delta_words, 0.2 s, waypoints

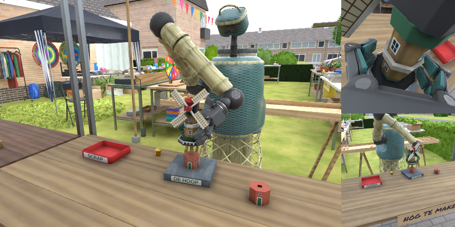R 63 278 765, -78 50 -38, -44 0 90, 95. Camera 437, -1 25 97, 100 2 0

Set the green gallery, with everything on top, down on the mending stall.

R left 1 up 49 away 1 tipaway 0 close 15
